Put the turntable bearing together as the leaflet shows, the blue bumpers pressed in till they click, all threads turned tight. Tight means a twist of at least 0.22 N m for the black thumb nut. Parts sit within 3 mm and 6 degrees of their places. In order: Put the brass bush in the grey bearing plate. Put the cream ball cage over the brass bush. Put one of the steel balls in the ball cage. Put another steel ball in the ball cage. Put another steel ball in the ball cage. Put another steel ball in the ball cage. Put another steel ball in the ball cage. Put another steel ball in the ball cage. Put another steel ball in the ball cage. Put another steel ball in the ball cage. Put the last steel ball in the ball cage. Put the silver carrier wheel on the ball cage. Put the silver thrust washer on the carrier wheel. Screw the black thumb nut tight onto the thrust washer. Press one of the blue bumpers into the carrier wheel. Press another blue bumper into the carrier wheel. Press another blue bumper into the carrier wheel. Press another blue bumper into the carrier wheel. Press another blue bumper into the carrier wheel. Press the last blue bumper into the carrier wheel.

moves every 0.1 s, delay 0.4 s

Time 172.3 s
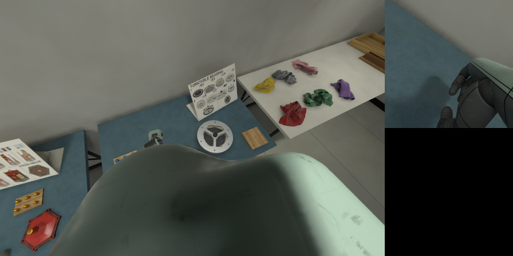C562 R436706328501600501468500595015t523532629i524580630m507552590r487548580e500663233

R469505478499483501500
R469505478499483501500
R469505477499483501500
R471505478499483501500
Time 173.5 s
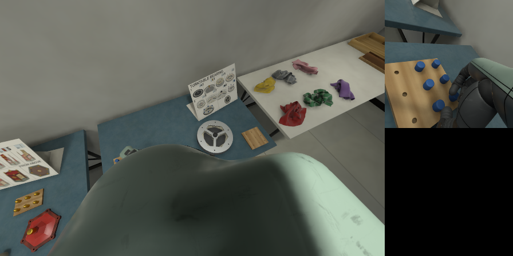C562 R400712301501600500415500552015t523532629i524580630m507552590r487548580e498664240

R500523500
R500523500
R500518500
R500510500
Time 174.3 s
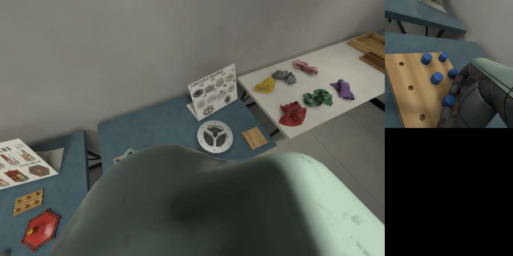C562 R400722301501600499414501552015t523532629i524580630m507552590r487548580e498664240

hold
Ri500495500
Rt500497500i501495500
Ri501495500
R500501500t500501499i500498499m500500499r500500499
Rt501509496i501494496m501500497r500500497
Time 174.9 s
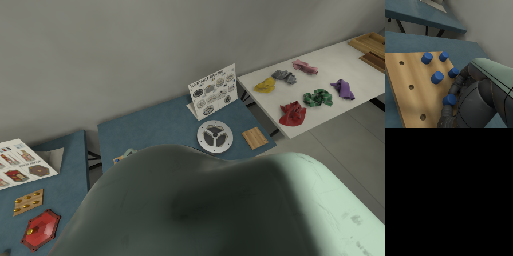C562 R400722301500600500414500552009t523536629i524576630m507552590r487548580e498664240

Rt501515494i502489493m501500496r500500496
Rt501514494i502487493m500500496r500500496
R500498500t501515494i502486493m500500496r500500496
R500489500t501513495i502487494m500500496r500500497
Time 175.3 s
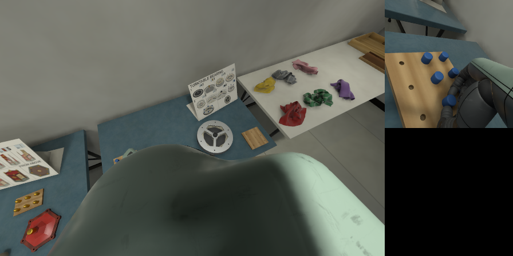C562 R400722301500600500414500552010t522534629i524572631m507552589r487548580e498664240

R502480501t501508497i502491496m500500496r500500497
R511478507500502500500t501506498i501493497m500500496r500501497
R521481515500505500500m500500496r500501497
R531487522500508500500t501508497i502491496m500500496r500501497
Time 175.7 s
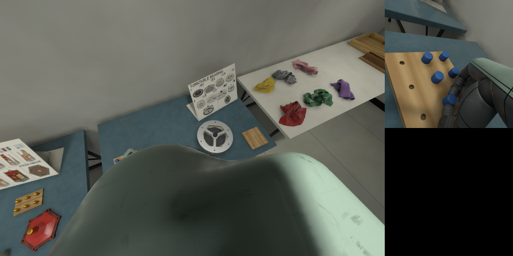C562 R400722301500600500414500552006t522537628i524572630m508552585r487548575e498664240

R538494527500509500500t501510496i502489495m500501497r500501497
R541497529500510500500t501512495i502488494m500501498
R542497529500510499500t501513494i502487493m500501499r500502498
R541496529500510499500t502515493i503485492
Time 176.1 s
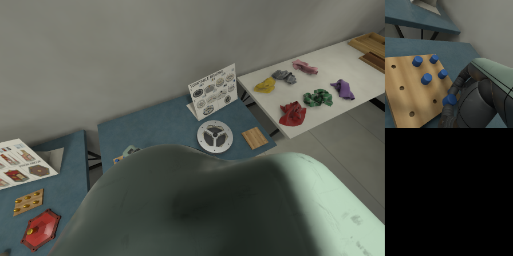C562 R405713304500600500416500555006t522537628i524572630m508553579r487549571e500664238

R541497529500510499500
R542497529501510499500
R542497530501510498500
R542497529500510498500
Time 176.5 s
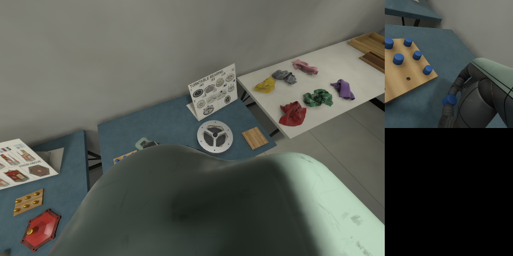C562 R422711316499600499425500566007t522537628i524572630m508554576r487551568e500663232

R542497530500510499500
R541496530500510499500
R542496529501510499500
R542497529501510499500
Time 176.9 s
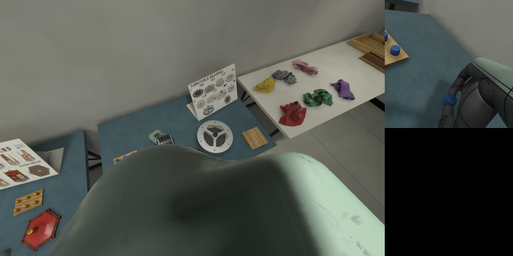C562 R441709329499600499436500577007t522537628i524572630m508554576r487552567e497663231

R543497527500511498500
R545497522500511498500
R548499517500510499500
R550500511500510499500
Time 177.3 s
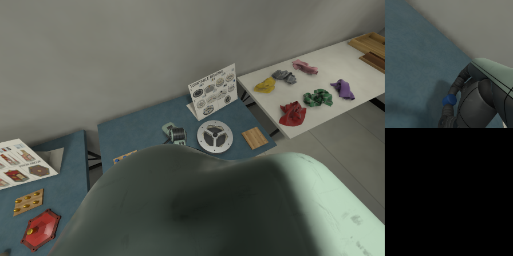C562 R459707342499600500448500586007t522537628i524572630m508554576r487552567e493664235

R550500505500510499500
R550499503500510499500
R551500503500510498500
R551501504500510498500
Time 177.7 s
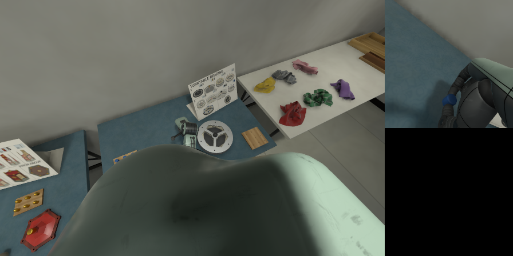C562 R480706352499600499463500593007t522537628i524572630m508554576r487552567e491664242

R551501503500510499500
R552500503500510499500
R551500503500510499500
R551500503500510499500
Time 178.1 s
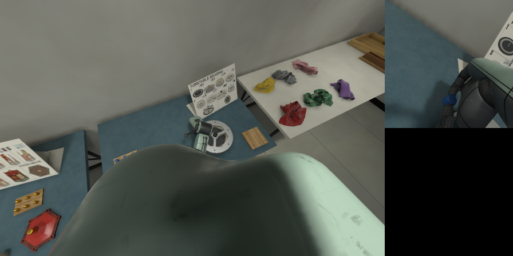C562 R502706354499600500477500597007t522537628i524572630m508554576r487552567e491664245

R551500503500511499500
R551500503500511499500
R551500503499510499500
R550500503499509499500
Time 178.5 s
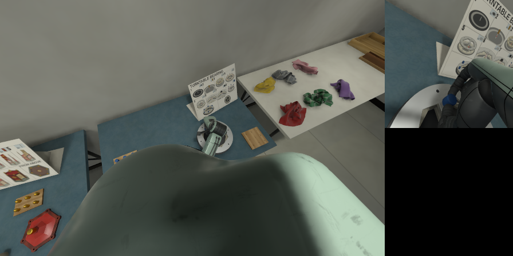C562 R525706355499600500492500600007t522537628i524572630m508554576r487552567e494664250

R547501503500509499500
R536505502500508499500
R523509501500505498500
R510507500
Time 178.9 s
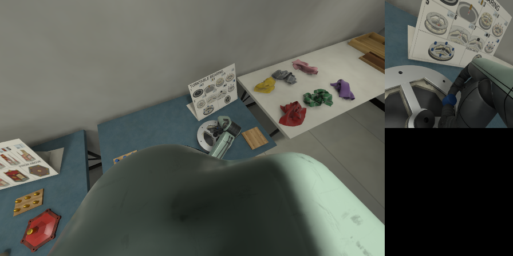C562 R548706357499600500508501600007t522537628i524572630m508554576r487552567e501663258

hold
R500500500t502513495i503487493
Rt501508497i502491495m500501499
Rt501505498i501493496
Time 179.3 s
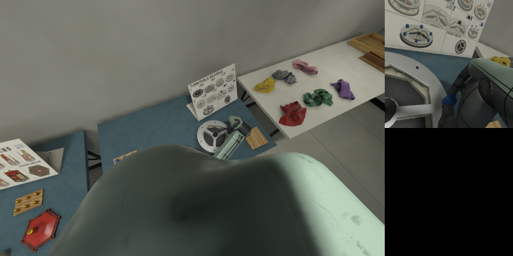C562 R563709357499600499519501598007t522537628i524572630m508554576r487552567e507661263

R500503501502500500500
R500505501503500500500t501506498
R500505500i501493497m500499500
R500505500501500500500
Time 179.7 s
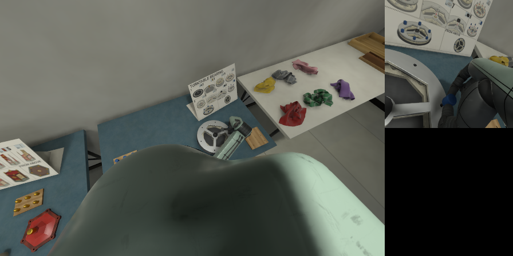C562 R565709357500600499519501598007t522537628i525572630m508554576r487552567e507661263

R500505500
R500505500
R499506500
R499506500
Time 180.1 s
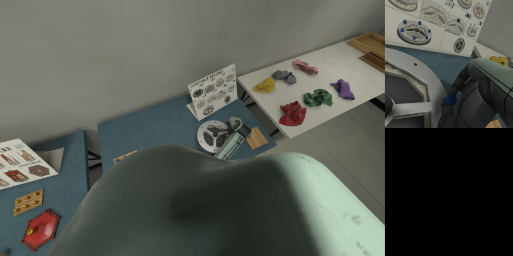C562 R565711358500600502519498598008t522537628i524572630m508555575r487552567e507661262

R500505500
R500505499
R500508499t501507498i502492496
R500510499t501509497i502490495
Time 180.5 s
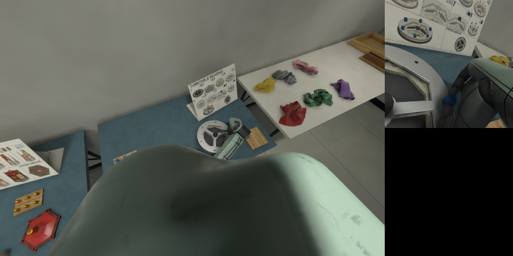C562 R564713358500600502519498598007t522537628i524572630m508554575r487552567e506662262

R500510499t501511497i502489495
R499511499t501512496i502487494
Rt501515494
Ri503486494
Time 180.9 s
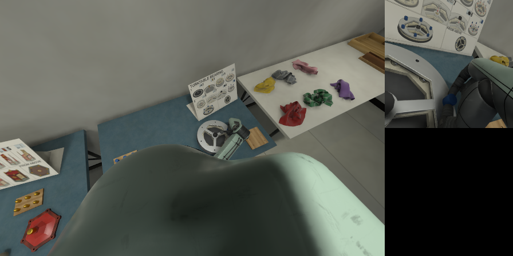C562 R565714358500600503519497598007t523537628i524572630m508554575r487552567e507662262

hold
hold
hold
hold
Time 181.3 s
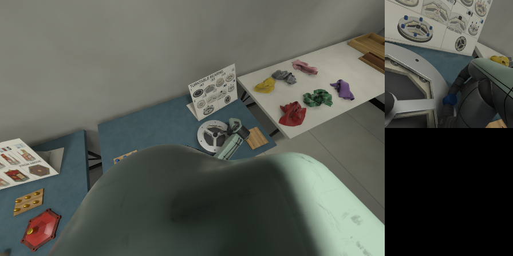C562 R565715359500600503519497598007t522537628i524572629m508554575r487552567e507662263

R499509498t500508497i500492497
R499507498t500501500i500499500
R499506498t500499500i500501500
R499504499
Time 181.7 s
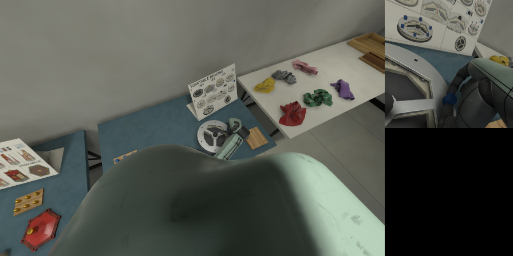C562 R565715359500600503519497598007t523537627i526572630m508554575r487552567e507662262

R499503499t500498500i500501500
R499500499t500498501
R500491499t500495502i500504501
R498481499t500495501
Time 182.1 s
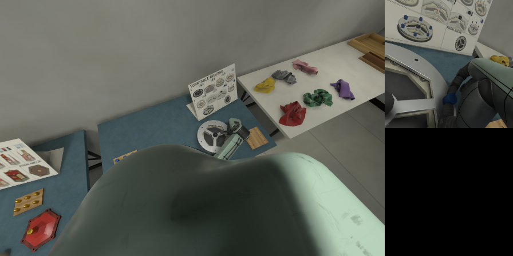C562 R565715358500600503519497598007t523538627i526573629m508554575r487552567e507662262

R486479498500498500500t500498500
R470484497500496501500t500501500i498503500m500499506r500498505
R458491496500495500500m500499507r500499506
R450497495499494500500i498502500m500500507r500499506
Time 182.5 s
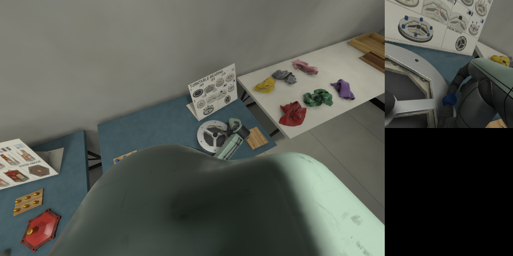C562 R564713358500600502519498598011t523535628i526575630m508554575r487552567e506662262

R447500494499493500500m500500507r500499507
R448501494500493501500t500499500i499500500m500500507
R448501494500493501500r500499505
R448500494500493501500m500500503
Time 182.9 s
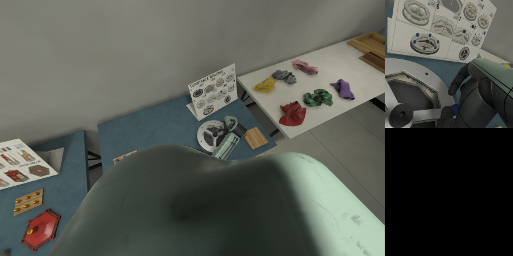C562 R553706357500600503514497599014t523533628i525579630m508553580r487550571e501663257

R448500494500493501500
R448501495500493501500
R447501495500493501500
R447500494500493501500
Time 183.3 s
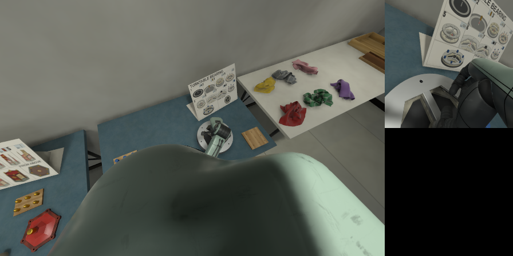C562 R529706354501600502504498600015t523533628i523580630m508553588r487549578e493664248

R447500494500493501500
R448500494500493501500
R448501492500493501500
R448502490500493501500
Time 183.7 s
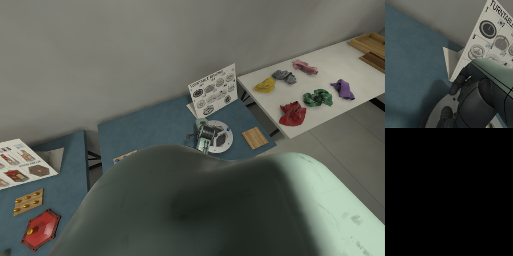C562 R506706351501600502493498600015t523532628i523580630m508553589r487549580e489664239

R449502487500493501500
R450502483499493501500
R451503481499493502500
R451504481500493502500
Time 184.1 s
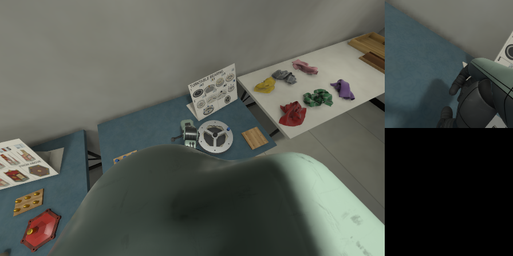C562 R482706348501600502483499599015t523532628i523580630m508553589r487549580e491663233

R451504480500493501500
R451504480499493501500
R451504480499493501500
R450504480499493501500
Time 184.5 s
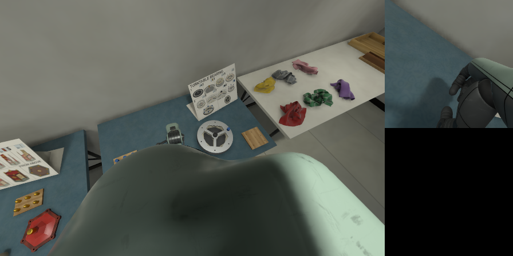C562 R460707340501600501473499596015t523532628i523580630m508553589r487549580e495663230

R450504480499493501500
R451503480499493501500
R451503480499493501500
R451503481500493501500
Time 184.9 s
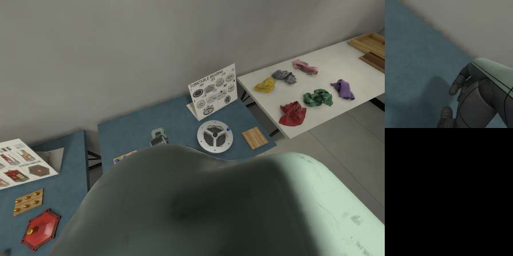C562 R438709331501600501463499593015t523532628i523580630m508553589r487549580e499663232

R453504481499494501500
R457503483499494501500
R466502487499495501500
R476501491499497501500
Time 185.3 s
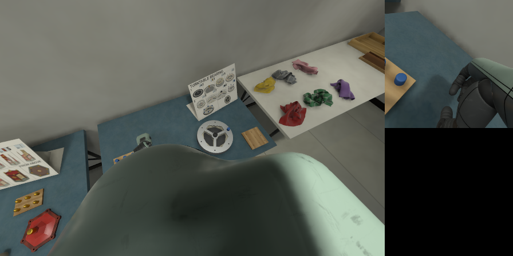C562 R416710322501600501453500588015t523532628i523580630m508553589r487549580e497664239

R487501495499498501500
hold
R500500500
hold
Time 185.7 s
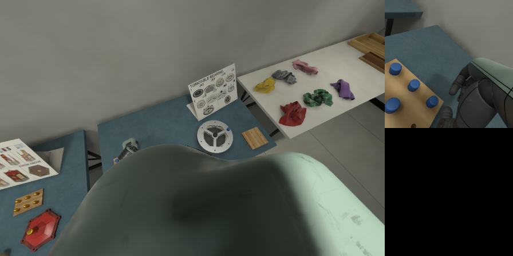C562 R398711314501600500446500584015t523532628i523580630m508553589r487549580e490664245

R500502500
R500512500
R500521500
R500523500501500500500
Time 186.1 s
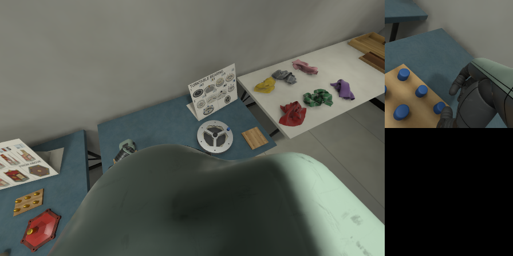C562 R394712313500600500444500583015t523532628i523580630m508553589r487549580e488664246

R500519500
R501511500
R501503500
hold
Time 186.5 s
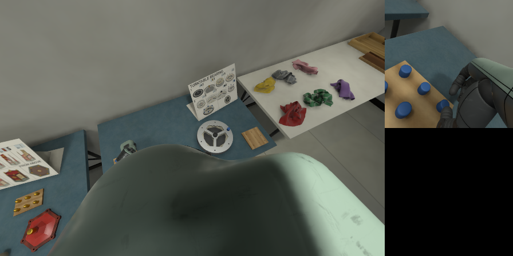C562 R394717313500600499444500583015t523532628i523580630m508553589r487549580e489664246

hold
Rt500503500i500497500
Rt499505500i500496500
Ri500496500
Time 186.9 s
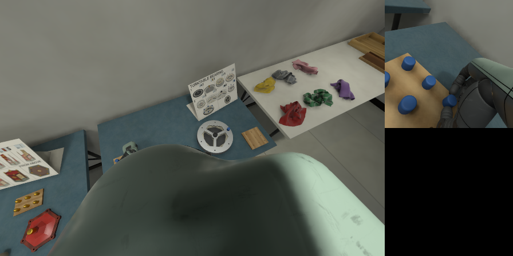C562 R395722313500600500444500583015t523532628i523580630m508553589r487549580e489664246

Rt500503500i501496500
Rt500497500i500496500
Ri500496500
Rt500501499i500499499
Rt501509497i501494497m500500497r500500497
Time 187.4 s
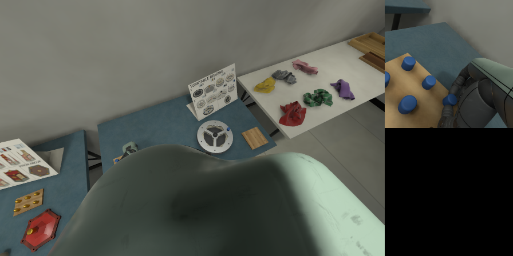C562 R395722313500600500444500583009t522536628i524576630m508553589r487549580e489664246

Rt502515494i502489494m500499496
Rt502515494i503487493r500500496
R500494500t502515494i503486493m500500496r500500497
R500484500m500500496r500500497
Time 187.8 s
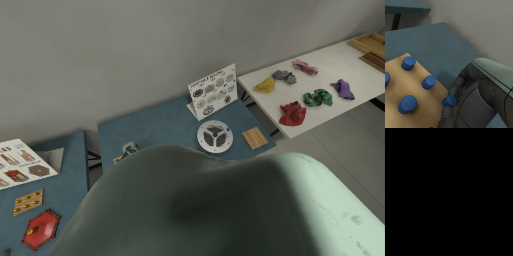C562 R395722313500600500444500583009t522535628i524573630m508553589r487549580e489664246

R506479503500501500500i502485493m500500496r500500497
R518479507500502500500m500500496r500500497
R531485512499503500500m500500496r500501497
R542493517499505500500m500500496r500501497
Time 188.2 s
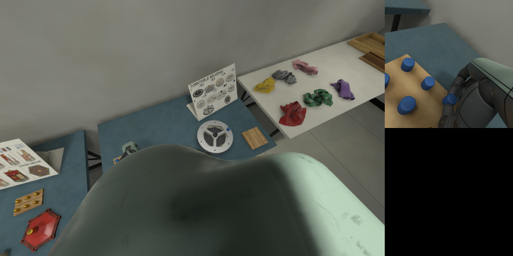C562 R395720313500600500444500583006t522538628i525573630m508552584r487549575e489664246

R547498520500506500500
R548499520501506499500m500501498r500501497
R548499520501506499500
R548499520500506499500
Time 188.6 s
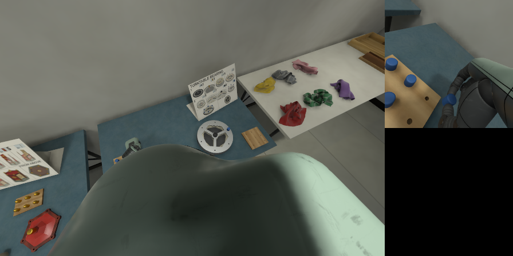C562 R405712317499600500448500585006t522538628i525572630m508552579r487549571e493664244

R548500520500506499500
R548500520501506499500
R548499520501506499500
R548499520500506499500
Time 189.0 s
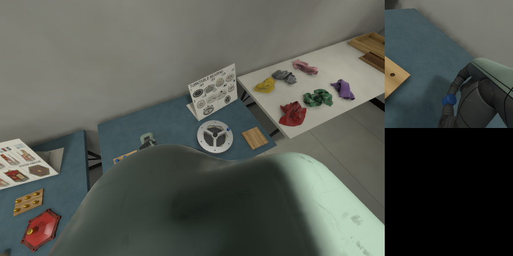C562 R426712326499600500456500590006t522538628i525572630m508553576r487551568e499664236

R548499520500506499500
R548499521501506499500
R548499521501506499500
R548499520500506499500
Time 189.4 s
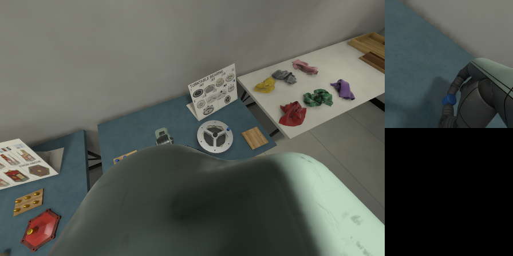C562 R448711335499600500464500593006t522538628i525572630m508553576r487551568e498663231

R548499520500506499500
R548499520500506499500
R548499521500506498500
R548499520500506498500
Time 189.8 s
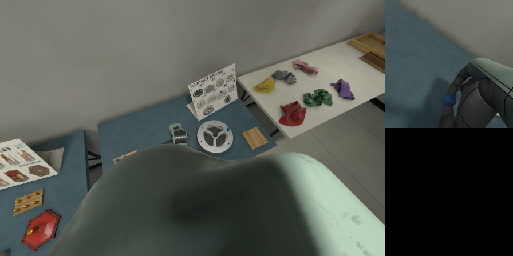C562 R469711344499600500472499596006t522538628i525572630m508553576r487551568e493663231

R548499521500506499500
R548499521500506499500
R548499520500506499500
R548498520500506499500
